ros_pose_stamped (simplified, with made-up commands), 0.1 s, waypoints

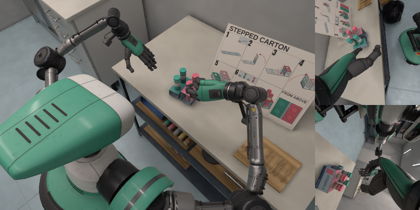R 517 -86 221, 50 73 -47, -83 56 -2, 45, tips 15 16 124, 24 76 125, 6 77 126, -10 41 66, -21 39 59. L 489 259 162, -13 30 -94, -38 86 33, 62, tips 90 -72 73, 27 -144 97, 4 -153 102, -18 -144 98, -39 -125 83. Base. Camera 59 -368 878, 37 44 -82, 65 -75 -10
right_pose: {position: {x: 0.5166, y: -0.0861, z: 0.2211}, orientation: {x: -0.407, y: 0.753, z: 0.237, w: 0.459}}
right_gripper: {position: 0.0449}
right_thumb: {thumb_x: 0.0150, thumb_y: 0.0164, thumb_z: 0.1243}
right_index: {index_x: 0.0239, index_y: 0.0762, index_z: 0.1254}
right_middle: {middle_x: 0.0058, middle_y: 0.0765, middle_z: 0.1255}
right_ring: {ring_x: -0.0104, ring_y: 0.0406, ring_z: 0.0657}
right_little: {little_x: -0.0212, little_y: 0.0388, little_z: 0.0593}
left_pose: {position: {x: 0.4893, y: 0.2590, z: 0.1619}, orientation: {x: 0.204, y: -0.965, z: -0.164, w: 0.033}}
left_gripper: {position: 0.0616}
left_thumb: {thumb_x: 0.0902, thumb_y: -0.0719, thumb_z: 0.0725}
left_index: {index_x: 0.0270, index_y: -0.1436, index_z: 0.0967}
left_middle: {middle_x: 0.0041, middle_y: -0.1534, middle_z: 0.1023}
left_ring: {ring_x: -0.0176, ring_y: -0.1444, ring_z: 0.0977}
left_little: {little_x: -0.0387, little_y: -0.1248, little_z: 0.0833}
base: {forward: 0.0000, left: 0.0000, turn_left: 0.000}

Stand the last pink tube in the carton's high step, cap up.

finished: true
